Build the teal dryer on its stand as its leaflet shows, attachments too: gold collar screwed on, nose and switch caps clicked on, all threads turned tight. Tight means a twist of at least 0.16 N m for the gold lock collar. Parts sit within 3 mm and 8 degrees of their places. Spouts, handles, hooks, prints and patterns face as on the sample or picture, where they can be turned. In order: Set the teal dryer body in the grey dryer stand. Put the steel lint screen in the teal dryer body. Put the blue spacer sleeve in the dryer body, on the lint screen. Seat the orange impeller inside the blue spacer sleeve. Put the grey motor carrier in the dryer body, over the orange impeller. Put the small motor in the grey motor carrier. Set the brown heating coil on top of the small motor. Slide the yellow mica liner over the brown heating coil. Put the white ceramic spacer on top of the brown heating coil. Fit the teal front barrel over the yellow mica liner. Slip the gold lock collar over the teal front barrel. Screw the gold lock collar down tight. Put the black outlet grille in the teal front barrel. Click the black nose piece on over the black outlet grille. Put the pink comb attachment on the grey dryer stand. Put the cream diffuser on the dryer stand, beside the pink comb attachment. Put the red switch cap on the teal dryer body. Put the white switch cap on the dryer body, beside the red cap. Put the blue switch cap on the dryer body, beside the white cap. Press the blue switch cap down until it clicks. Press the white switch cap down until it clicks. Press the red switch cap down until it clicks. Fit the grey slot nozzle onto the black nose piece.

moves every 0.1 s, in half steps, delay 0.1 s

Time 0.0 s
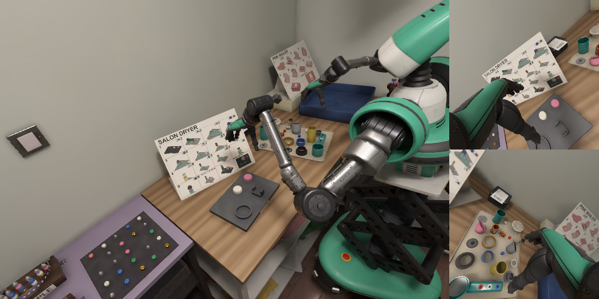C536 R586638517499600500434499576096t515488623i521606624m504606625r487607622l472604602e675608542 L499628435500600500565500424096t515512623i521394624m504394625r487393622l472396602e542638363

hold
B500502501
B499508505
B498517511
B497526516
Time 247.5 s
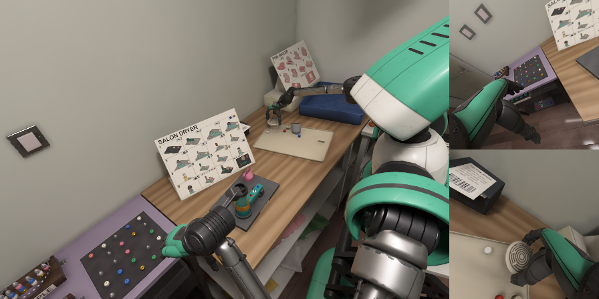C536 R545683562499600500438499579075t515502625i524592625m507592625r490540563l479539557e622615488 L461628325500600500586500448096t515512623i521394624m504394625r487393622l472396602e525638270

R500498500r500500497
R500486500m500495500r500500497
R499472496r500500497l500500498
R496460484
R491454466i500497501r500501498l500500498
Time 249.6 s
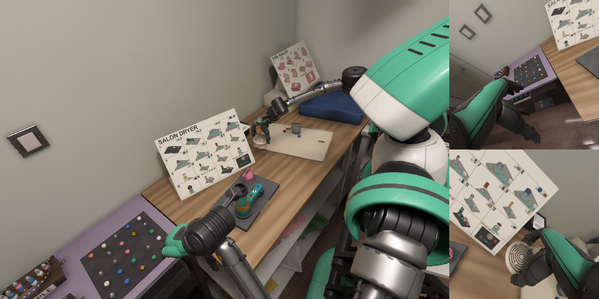C536 R515660482499600500438499579074t515502625i524591626m507592625r490543556l478542551e611603487 L461628325500600500586500448096t515512623i521394624m504394625r487393622l472396602e524638270

R444492406e417494476
R444494408e413494468
R441496410e415494463
R439496411500500500500e414496454
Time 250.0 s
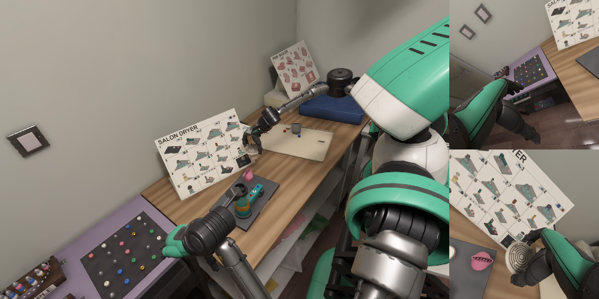C536 R503659462499600500438499579074t515502625i524591626m507592625r490543556l478542551e593602480 L461628325500600500586500448096t515512623i521394624m504394625r487393622l472396602e525638270

R441504412e415504448
R442512412e421508443
R446528420e430516442
R451538431e441522445
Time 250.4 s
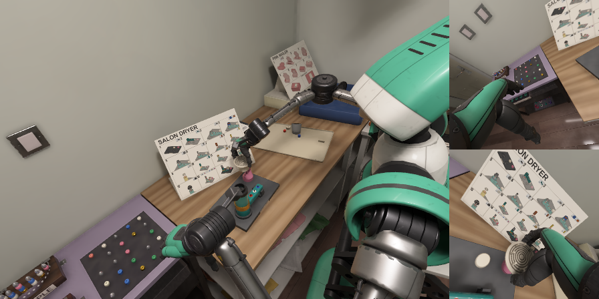C536 R491660445500600500438500579074t515502625i524591626m507592625r490543556l478542551e579602472 L461628325500600500586500448096t515512623i521394624m504394625r487393622l472396602e524639270

R467550451e460526459
R481556472e473528471
R493546490
R499530498
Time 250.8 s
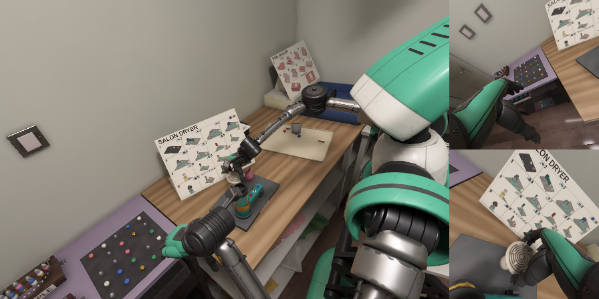C536 R483672434500600500438500579074t515502625i524591626m507592625r490543556l478542551e569609461 L461628325500600500586500448096t515512623i521394624m504394625r487393622l472396602e525638270

R500514500
hold
hold
hold
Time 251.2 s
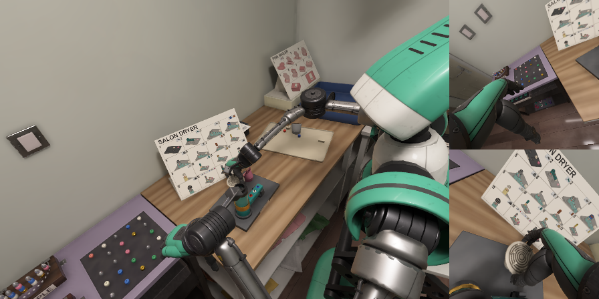C536 R483675434499600500438500579074t515502625i524591626m507592625r490543556l478542551e569610461 L461628325500600500586500448096t515512623i521394624m504394625r487393622l472396602e525638270

R502500501499500502500
R504502501496502505500
R504506501494502505500
R504506501497500503500
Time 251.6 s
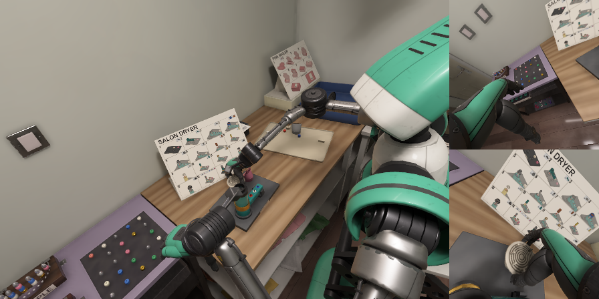C536 R483675434497600498439500579074t515502625i524591626m507592625r490543556l478542551e570611463 L461628325500600500586500448096t515512623i521394624m504394625r487393622l472396602e525638270

R504506501499500502500
R502508501
R500510500
R500508500
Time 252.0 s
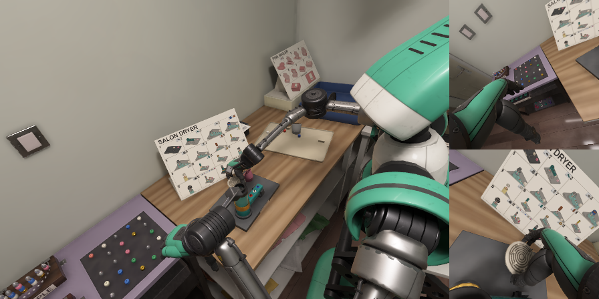C536 R483677434496600498439500579074t515502625i524591626m507592625r490543556l478542551e570612463 L461628325500600500586500448096t515512623i521394624m504394625r487393622l472396602e525638270

R500508500
R500508500
R501508498
hold
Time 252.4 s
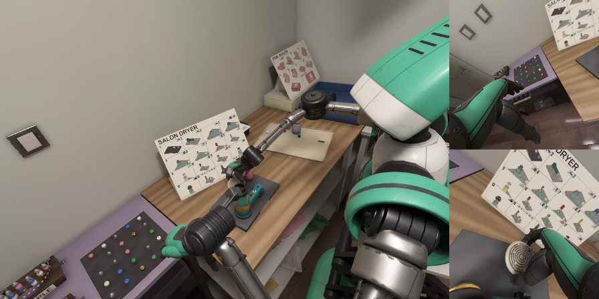C536 R483679434496600498439499579074t515502625i524591626m507592625r490543556l478542551e570613463 L461628325500600500586500448096t515512623i521394624m504394625r487393622l472396602e525638270

hold
hold
Rt500505500i500498500m500497500
R499500502t500501500i500499500m500499500
Rt500499500i500501500m500501500
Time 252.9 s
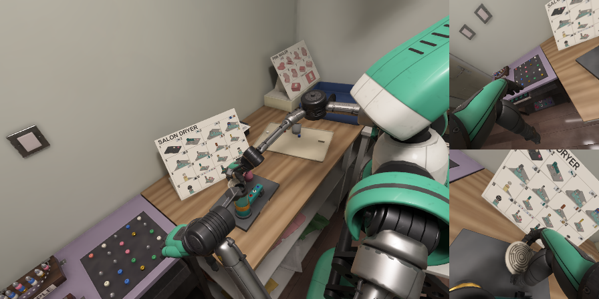C536 R483679434496600498439499579075t515502624i524592626m507592625r490543556l478542551e570613463 L461628325500600500586500448096t515512623i521394624m504394625r487393622l472396602e525638270

R502500501t500499500i500502500m500502500
R502494499t500498500i500503500m500503500
R500486500t500497500i500503500m500503500
R500468500t500495500i500505500m500506500r500498504l500499503
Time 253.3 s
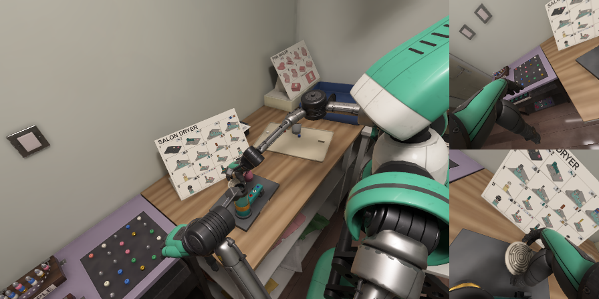C536 R483679434496600498439499579080t515499624i524594626m507594625r490543556l478542551e570613463 L461628325500600500586500448096t515512623i521394624m504394625r487393622l472396602e525638270

R500456500r500499503e503476505
R500456500t500497500r500498507l501498506e503474505
R502464501r500500504l500499504
R500478500i500501499r500500504l500500502
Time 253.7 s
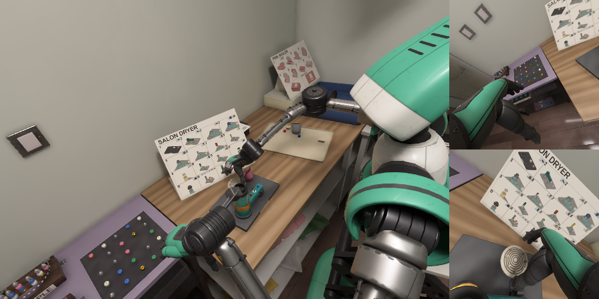C536 R484670434496600498439499579089t515494624i524598626m507599625r490541562l479539556e571608464 L461628325500600500586500448096t515512623i521394624m504394625r487393622l472396602e524639270

Rr500500502l500500502
Rr500500502
hold
Rr500499501l500500502
Ri498501500m499494500r500499501
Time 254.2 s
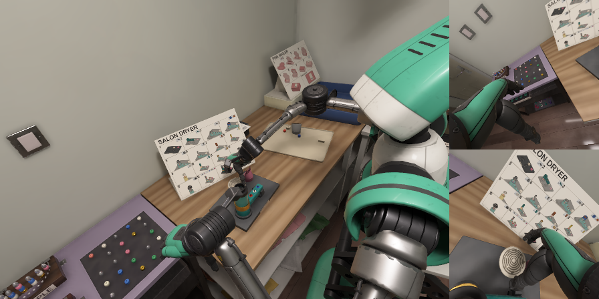C536 R483669434496600498439500579090t515494624i524599625m507599625r490541564l478539558e571608464 L461628325500600500586500448096t515512623i521394624m504394625r487393622l472396602e524639270

Rt500498500i495503500m498472493
Rt500495499i493505499m499450472r500499501
Rt500494499i493505499m500453457
Rm503473458
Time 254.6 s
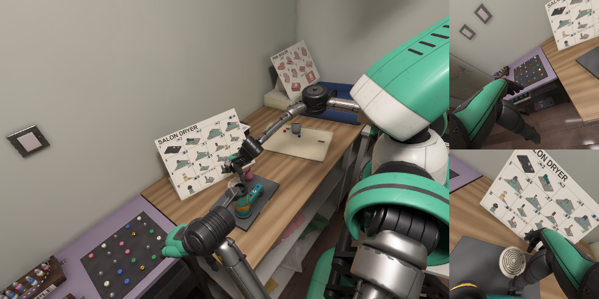C536 R483669434496600498439500579073t515490624i517604624m505552600r490540566l478540559e571608464 L461628325500600500586500448096t515512623i521394624m504394625r487393622l472396602e524639270

Rm502492479
Rm500498493
Rm500500496
Rm500500496
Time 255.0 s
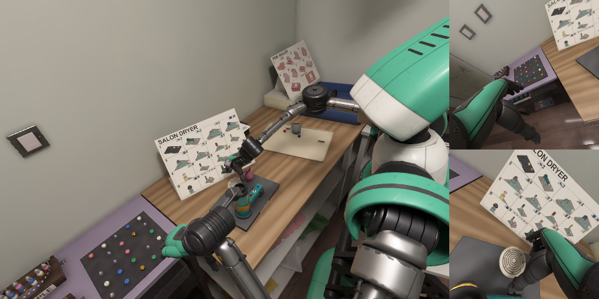C536 R483669434496600498439500579072t515488623i515606624m506543578r490540566l478540559e571608464 L461628325500600500586500448096t515512623i521394624m504394625r487393622l472396602e524639270

hold
R505498506t501509502i500490502
R512494516t501515502i500484502
R523492534t500515501i500484501
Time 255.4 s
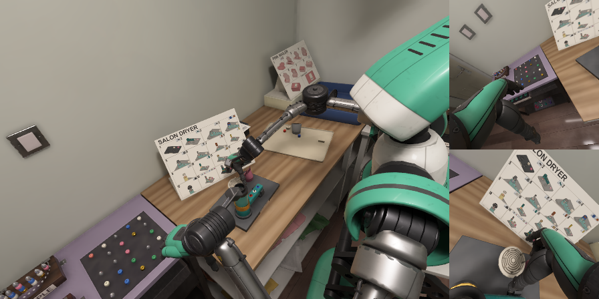C536 R485668435496600498439499579060t515495625i515597626m506544575r490540566l478540559e572607465 L461628325500600500586500448096t515512623i521394624m504394625r487393622l472396602e524639270

R537494557t500511500i500488500
R547494574t499509500i499489500e558490550
R554494585t500511500i500488500e570488554
R559496588501502498500t500511500i500488500e577492552
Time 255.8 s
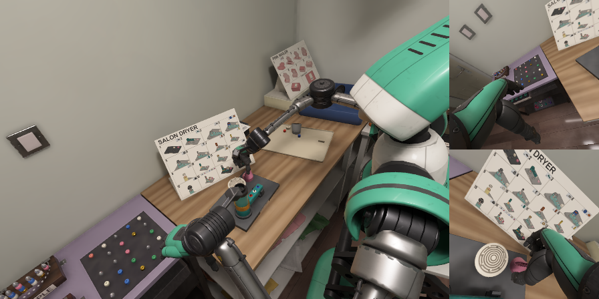C536 R494667450496600498439499579038t515509625i515581626m506544575r490540566l478540559e584606475 L461628325500600501586500448096t515512623i521394624m504394625r487393622l472396602e525638270

R561500589t500509500i500488500e578498546
R557496590t500509500i500495500e582496541
R557500590t500509500i500494500e582498534
R559500588t500499499e583500529
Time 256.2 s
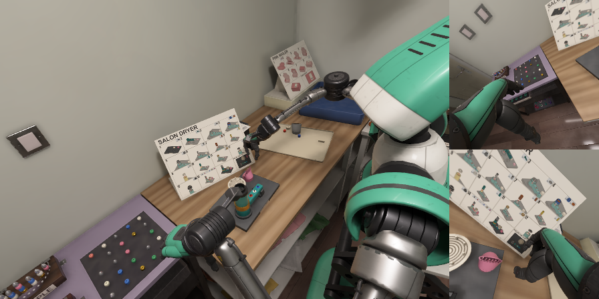C536 R505667467496600498440499580023t515519625i515571626m506544575r490540566l478540559e597605483 L461628325500600501586500448096t515512623i521394624m504394625r487393622l472396602e524639270

R559500588t500503499i500491499m500500499r500500499l501500499e581502522
R559502588501502498500t500504500i500498500m499500500r499500500l501500500e581502515
R559504588t500506499i500497499m500500499e576504510
R557506590t500501500i500502500m500500501r500500501e571504506
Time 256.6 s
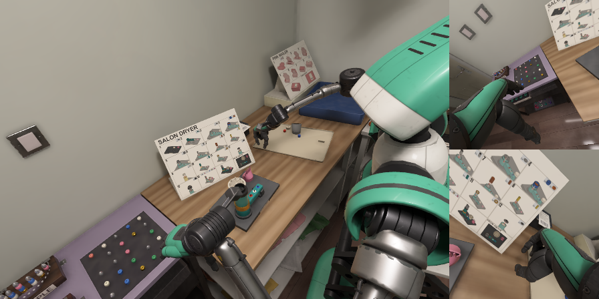C536 R520667489497600498440500580015t515525624i515566625m506543574r490540566l479540559e620606488 L461628325500600501586500448096t515512623i521394624m504394625r487393622l472396602e525638270

R559510588502500499500t500501500i500501500e568508503
R557506590t500501501e563506500
R557506590
R559510588501502498500t500501500
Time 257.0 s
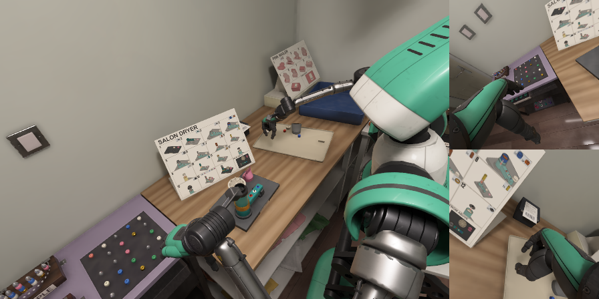C536 R531669506497600499440499580014t515525625i515567625m506543575r490540566l479540559e631607488 L461628325500600500586500448096t515512623i521394624m504394625r487393622l472396602e524639270

R559512588m500500499
R558512588
R558516588
R558522586
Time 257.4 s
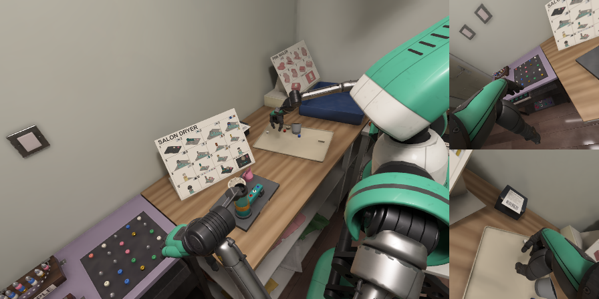C536 R544672525498600499441500580014t515526624i515567625m506544574r490540566l479540559e641609487 L461628325500600500586500448096t515512623i521394624m504394625r487393622l472396602e524639270

R556526585
R552532578
R540538562502502499500e500500500
R527540541
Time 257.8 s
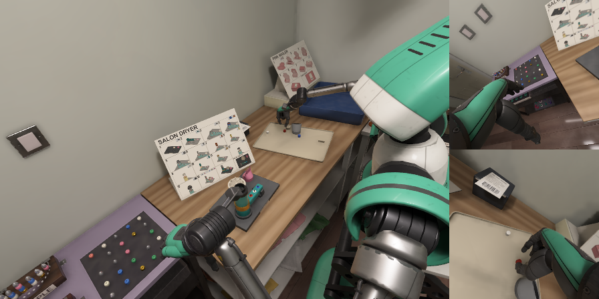C536 R556678543499600499441500581014t515526624i515567625m506544574r490540566l479540559e645610486 L461628325500600500586500448096t515512623i521394624m504394625r487393622l472396602e524639270

R511534520
R505526504500500500500
hold
R500502500
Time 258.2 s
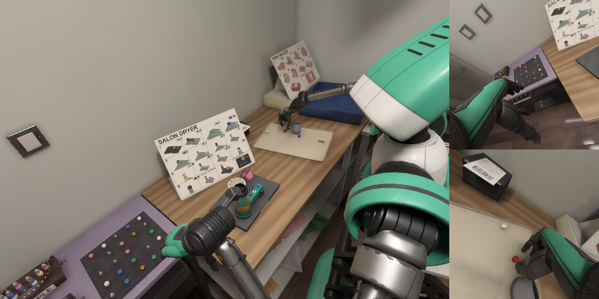C536 R558685546499600500441500581014t515526624i515567625m506544574r490540566l479540559e643611486 L461628325500600500586500448096t515512623i521394624m504394625r487393622l472396602e524639270

hold
hold
R500512500
R498524499
R498528499
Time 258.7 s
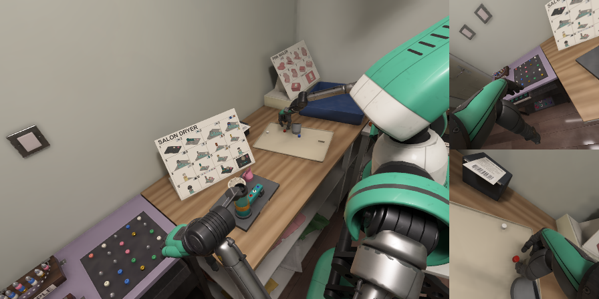C536 R558687547499600500441500581014t515526624i515567625m506544574r490540566l479540559e642611486 L461628325500600500586500448096t515512623i521394624m504394625r487393622l472396602e524639270

R500522500
R500512500
hold
R501500498
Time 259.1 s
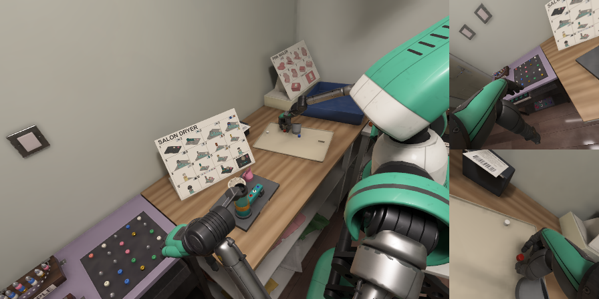C536 R558691547499600500441500581014t515526624i515567625m506544574r490540566l479540559e641612487 L461628325500600500586500448096t515512623i521394624m504394625r487393622l472396602e524639270

hold
Rt500503500i500498500
R502500501t500505500i500496500
R502502501i500496500
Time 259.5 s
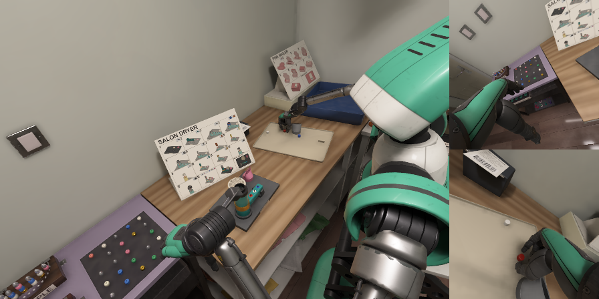C536 R558691546499600500441499581013t515526624i515566625m506544574r490540566l479540559e641612487 L461628325500600500586500448096t515512623i521394624m504394625r487393622l472396602e524639270

Rt500505500i500496500
Rt500504500i500495500
Rt500504500
Rt499504500i500495500
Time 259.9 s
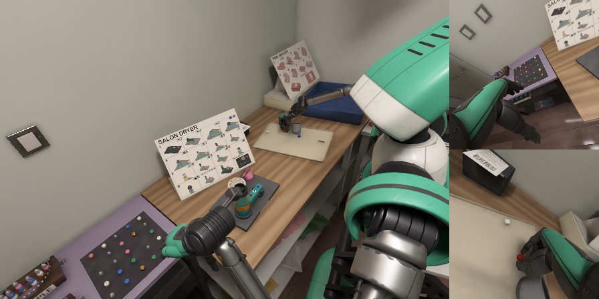C536 R558691547499600500441499581005t515532624i516562625m506543574r490540566l479540559e641612487 L461628325500600500586500448096t515512623i521394624m504394625r487393622l472396602e524639270

R500500500t500503499i501497499
Rt500507497i501493497m500500498r500501498l500500498
Rt501511496i502489496m500500497r500500497
Rm500500497l501500497
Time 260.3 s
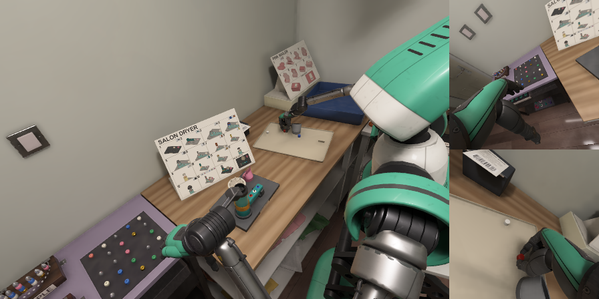C536 R558691547499600500441499581003t515533624i516559625m506544573r490540565l479540559e641612487 L461628325500600500586500448096t515512623i521394624m504394625r487393622l472396602e524639270

R500498500t501511497m500500497r500500497
R500488500m500500497r500500497l501500498
R499474498m500500497r500500497l500500498
R494462486
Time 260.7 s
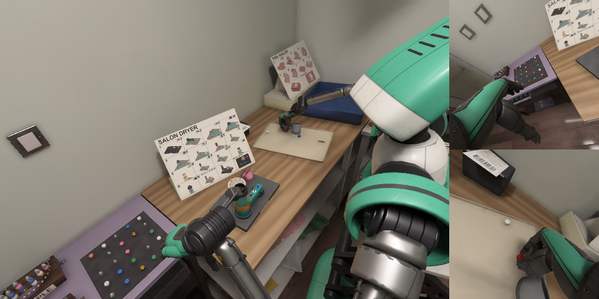C536 R558691547499600500441499581002t515534624i516559625m506544570r490540562l479540556e642612487 L461628325500600500586500448096t515512623i521394624m504394625r487393622l472396602e524639270

R488456471500498500500m500500497r500500497l500500498
R476458447500496500500
R466462425500496500500m500500497r500501497l500501498
R459470411501494498500
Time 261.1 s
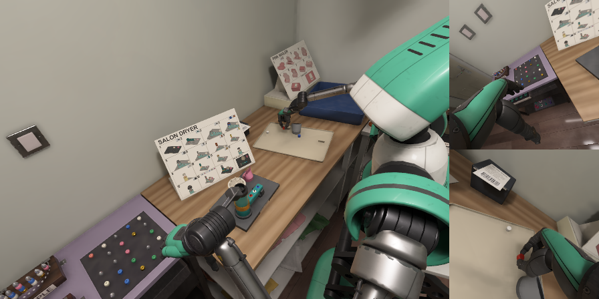C536 R555682540499600500440499580002t515534624i516559625m507544567r491540559l479540554e645611486 L461628325500600500586500448096t515512623i521394624m504394625r487393622l472396602e524639270

R457476406500494500500t502511497m500500497l500501498
R455484404498494499500m500501498r499501499e484492504
R457486404498494499500e477488506
R455486404500494500500e471494506
